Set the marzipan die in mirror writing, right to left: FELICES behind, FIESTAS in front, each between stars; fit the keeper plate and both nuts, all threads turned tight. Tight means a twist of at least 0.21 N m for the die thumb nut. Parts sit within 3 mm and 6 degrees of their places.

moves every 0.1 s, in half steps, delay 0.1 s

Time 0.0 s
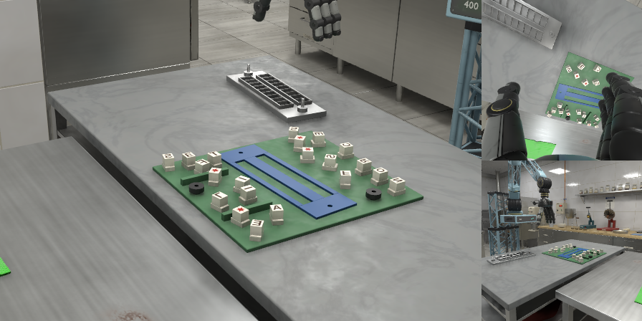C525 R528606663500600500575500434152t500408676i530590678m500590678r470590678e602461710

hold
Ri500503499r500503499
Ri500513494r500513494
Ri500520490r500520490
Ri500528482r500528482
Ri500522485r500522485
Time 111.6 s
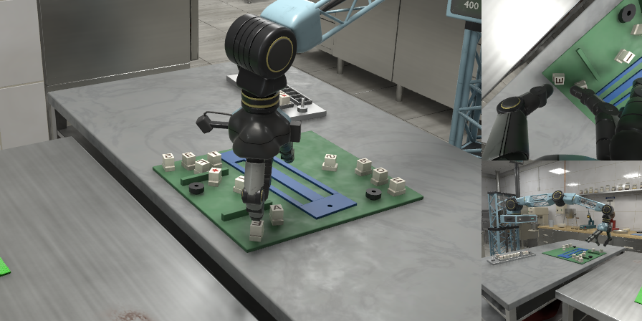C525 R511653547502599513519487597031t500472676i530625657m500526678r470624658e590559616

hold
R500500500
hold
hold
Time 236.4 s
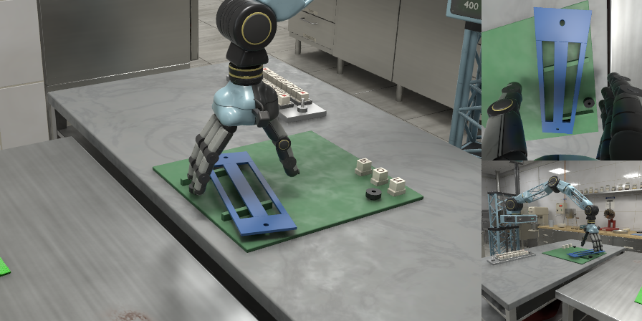C525 R505654577502600501404502473152t500407676i530591678m500590679r470591678e592527624

Rt500506499i500494500m500494499r500494500
Rt500510500i500491500m500491500r500491500
Rt500510499i500490500m500491500r500490500
Rt500510500i500489500m500490500r500489500
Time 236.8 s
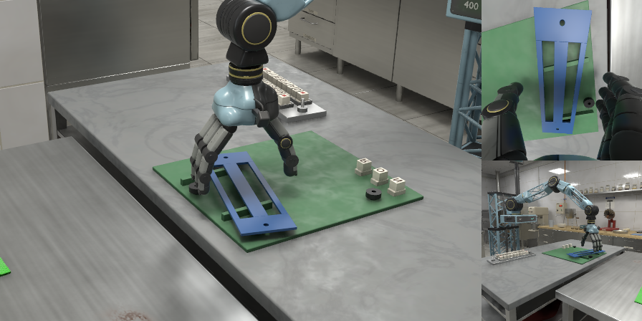C525 R505654577502600501404502473141t500416676i530581679m500581678r470581678e592527624

Rt500509500i500489500m500490500r500489500
Rt500507500i500490500m500490500r500490500
Rt500506500i500496500m500496500r500495500
Rt500506500i500496500m500496500r500497500
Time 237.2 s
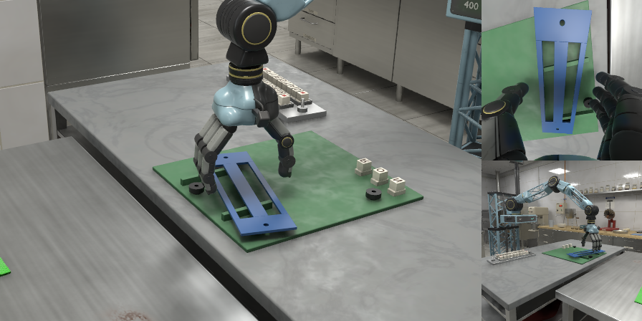C525 R505654577502600501404502473121t500425677i530570678m500570678r470569678e592527624

Rt500500501i500498500r500497500
Rt500496499i500501500m500501500r500499500
Rt500499499i500499500m500499500
Rt500504499
Rt500511500i500495500m500495500r500495500
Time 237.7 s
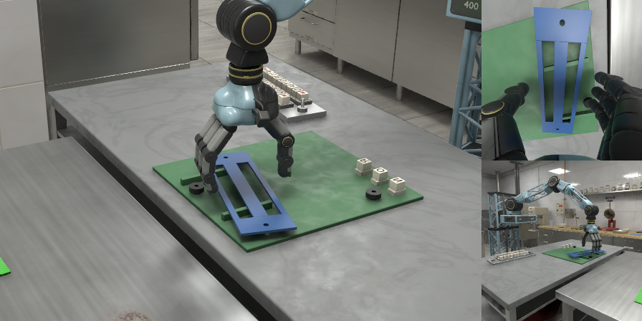C525 R505654577502600501404502473119t500426676i530568678m500568678r470568678e592527624

Rt500502500i500501500m500501500r500499500
Rt500501500i500501500m500501500r500501500
Ri500501500m500501500r500502500
hold
R500498500
hold
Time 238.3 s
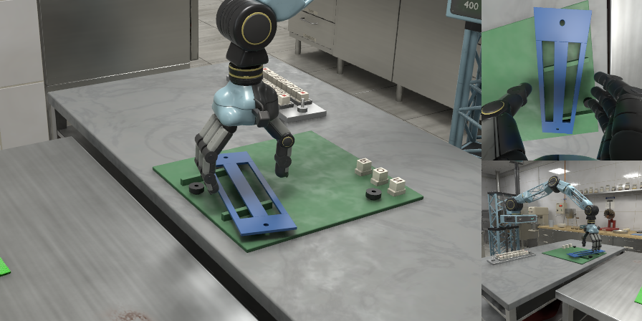C525 R505654577502600501404502473114t500430676i530567678m500567678r470567678e592527624

R502500500
R504508499
R507516498500500502500
R507526498499500504500
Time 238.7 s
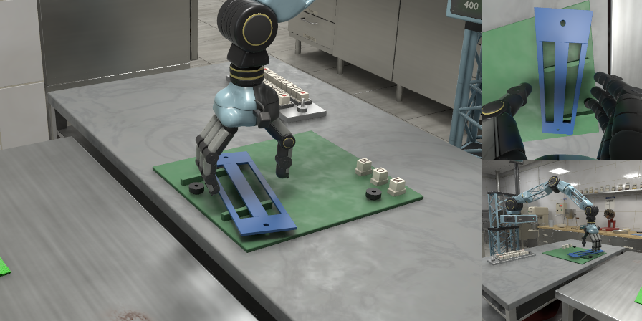C525 R506656577501600501404501473114t500430676i530567678m500567678r470567678e592527624

R507532498499500506500
R504536501
R502532500
R500520500500500502500
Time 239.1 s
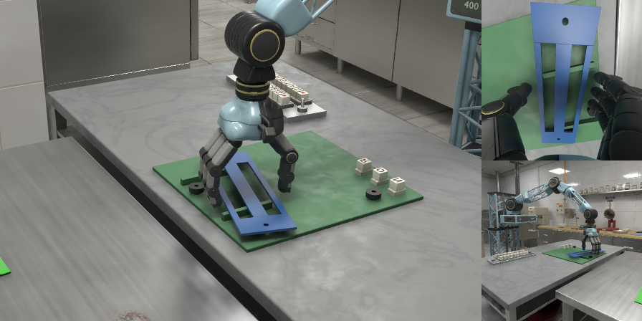C525 R506663577499600500404499473114t500430676i530567678m500567678r470567678e593530622

R498508500
R500502500
hold
hold
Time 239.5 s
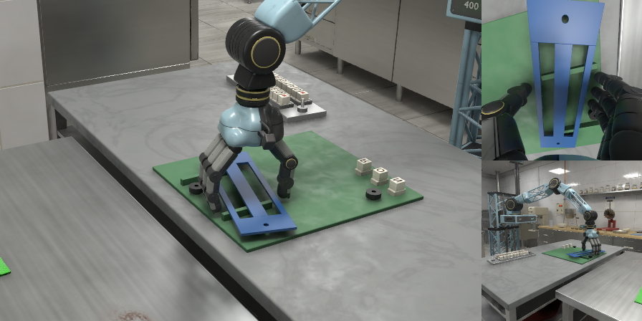C525 R506664577498600500404498473114t500430676i530567678m500567678r470567678e593530622

hold
Rt500503500i500499500m500498500r500498500
Rt500507500i500495500m500495500r500494500
Rt500510500i500492500m500492500r500491500
Rt500510500i500489500m500490500r500489500
Rt500508500i500491500m500496500r500495500
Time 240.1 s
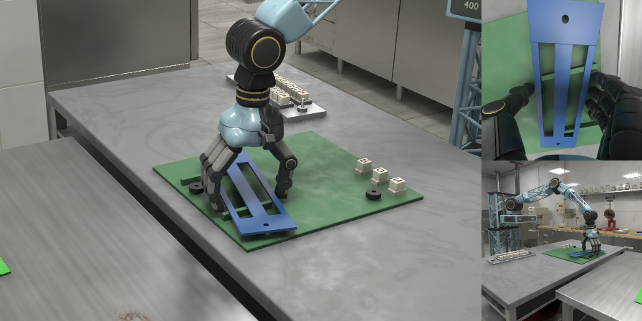C525 R506664577498600500404498473099t500438676i530560678m500560678r470559678e593530622

Rt500494500i500496500m500496500r500501500
Rt500501500i500498500r500497500
Rt500513500i500493500m500492500r500491500
Rt500526499i500488500m500487500r500485500
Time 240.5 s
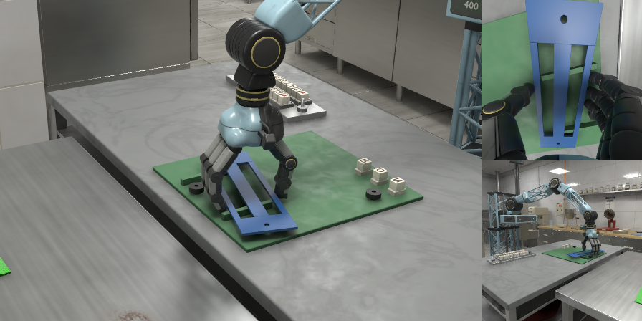C525 R506664577498600500404498473097t500437676i530557678m500557678r470557678e593530622

Rt500526499i500487500m500487500
Rt500529497i500483499m500483499r500482499
hold
Rt500528497
Rt500526498i500485499m500484499r500484499
Rt500525498m500485499
Rt500524498i500486499m500486499r500485499
Rt500523498
Ri500487499m500487499r500486499
R500496500t500522498i500488499
R500488500t500522499m500488499r500488499
R500476500t500521500i500489500m500489500
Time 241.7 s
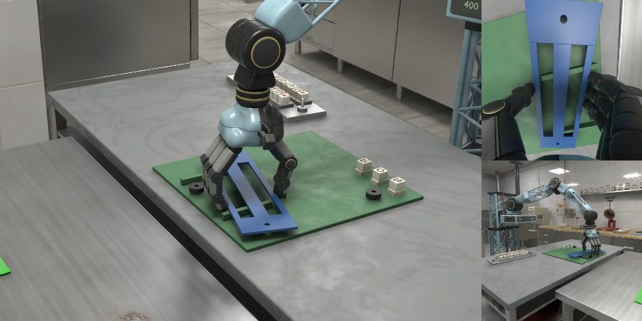C525 R506664577498600500404498473094t500438676i530555678m500555678r470555678e593530622

R500456502t500520500i500490500m500490500r500489500
R502438509t500519500
R504428532
R508434560502498500500e519430523
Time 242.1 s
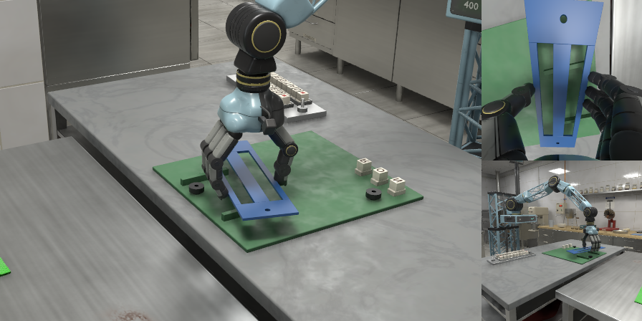C525 R507654578498600500404498473095t500437676i530555678m500555678r470555678e595520625

R509460585502496499500t500520500e511434530
R512488600500496498500e501442535
R512500606500496498500
R514498609
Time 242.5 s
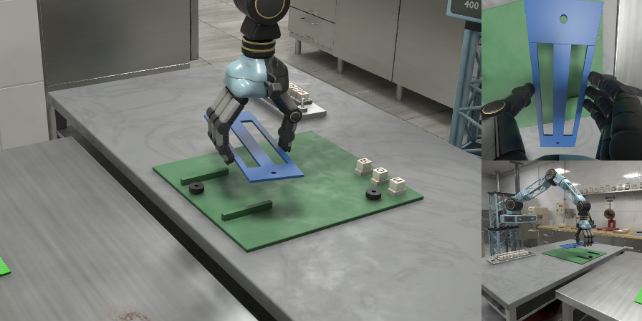C525 R509647597498600499404498471095t500438676i530555678m500555678r470555678e596507633

R514498607502496500500
R514500607502494500500
R514500607500494498500
R514498607500496498500
